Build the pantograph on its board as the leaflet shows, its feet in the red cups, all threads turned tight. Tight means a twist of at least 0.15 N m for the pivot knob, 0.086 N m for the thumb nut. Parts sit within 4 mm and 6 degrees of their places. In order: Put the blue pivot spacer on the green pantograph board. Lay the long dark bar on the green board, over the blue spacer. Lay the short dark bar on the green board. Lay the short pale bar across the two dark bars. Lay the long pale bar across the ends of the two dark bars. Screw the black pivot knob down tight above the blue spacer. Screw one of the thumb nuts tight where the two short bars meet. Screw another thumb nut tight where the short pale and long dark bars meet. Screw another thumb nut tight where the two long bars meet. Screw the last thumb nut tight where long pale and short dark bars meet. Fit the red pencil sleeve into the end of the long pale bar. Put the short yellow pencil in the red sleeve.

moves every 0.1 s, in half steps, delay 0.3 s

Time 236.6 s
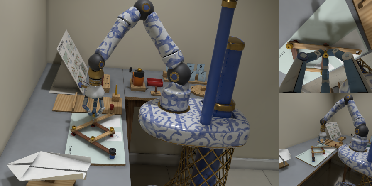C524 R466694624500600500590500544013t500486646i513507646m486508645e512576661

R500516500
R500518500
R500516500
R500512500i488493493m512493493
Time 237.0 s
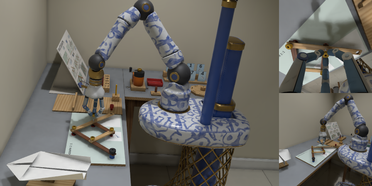C524 R466695624500600500590500544013t500486646i513507646m486508645e512576661

R500508500
hold
hold
hold
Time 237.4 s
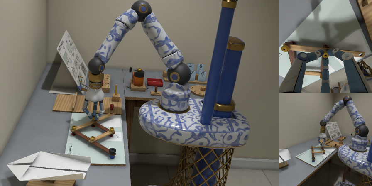C524 R466698624500600500590500544013t500486646i513507646m486508645e510578660

R500504500
R500510500
hold
hold
hold
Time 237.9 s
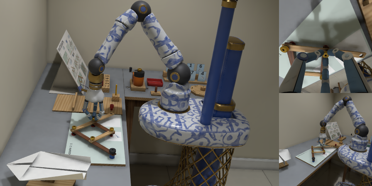C524 R466699624500600500590500544013t500486646i513507646m486508645e509578660

R500502502500544500500
R500502502500590500500
R502502504502608500500
R502502504500610500500
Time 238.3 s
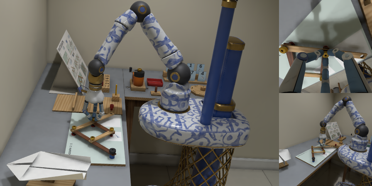C524 R466700624500600500590500544013t500486646i513507646m486508645e509579660

R502500504500610500500
R502502504500610500500
R502502504500610500500
R502502504500610500500
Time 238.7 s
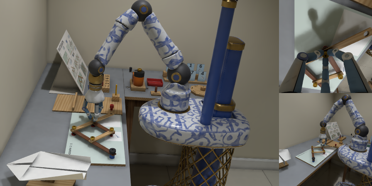C524 R466700625499600501596501473013t500486646i512507646m486508645e510576653

R504502502500610500500i489493495m512491494
R504502502502610498500
R504502502500610498500
R502502502500610500500
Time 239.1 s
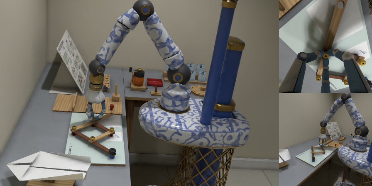C524 R466700625499600500546501411013t500487645i512507645m486509645e512574646

R504502502502610500500
R504502502502612500500i488492493m514491492
R504502502500612500500
R502502502500610500500
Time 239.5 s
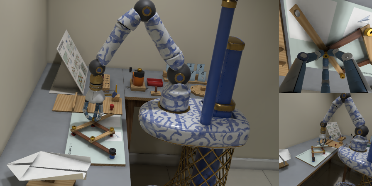C524 R467700625500600500467500405013t500488645i512508646m485509646e513573640

R502502500502610500500
R502502500502610500500t500507497i485495493
R502502500500610502500m511491494
R500502502500610502500
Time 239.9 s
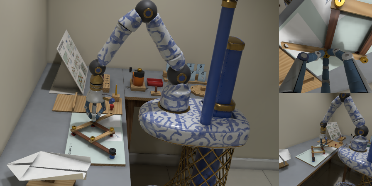C524 R467700624500600500409500459013t500488645i514506647m487509645e514572633

R500502502500610500500i484497492
R500502502502610500500
R500502502502612500500
R500502502500610502500
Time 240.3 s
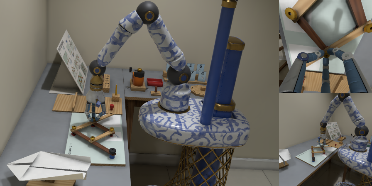C524 R467700624499600500408499539013t500488646i515506647m487508645e515573626

R500502504500610502500m511494494
R500500504502610502500
R498500504502610500500t500509495i484496492m511497494
R500502504500610502500
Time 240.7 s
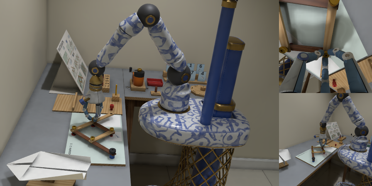C524 R467700623500600500466500594013t500487646i514507646m487506645e516574619

R500502506500610502500
R500500506500610502500
R500500506502610500500i486496493m514497494
R502500506502610500500
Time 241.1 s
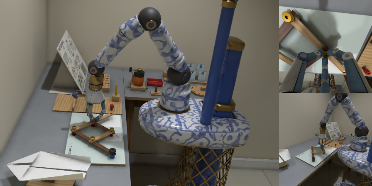C524 R466700623500600500545500589013t500486646i513507646m486506645e518576612

R502500506500610502500i488497495
R502500506500602502500
R502500504500564500500
R502500504502524500500
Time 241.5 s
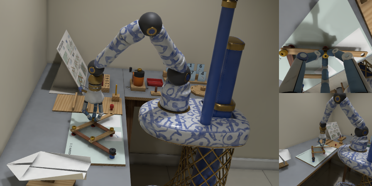C524 R466700624500600501596500528013t500487645i512506645m485507646e519579603

Ri487497494m515494493
hold
R502500502500500500500t500506498i490497496m512495495
Rt500502499i497499498m504498498
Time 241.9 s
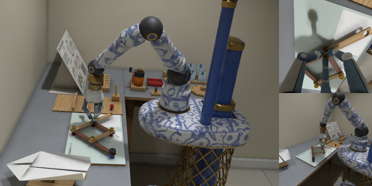C524 R466700624500600500598500479013t500488645i512507646m485509646e519582599

Rt500499500i501500500m499500500
Ri501501500m499501500
Rt500498500i502501500m499501500
Rt500498500i502502500m499501500
Rt500497500i503502500m498502500
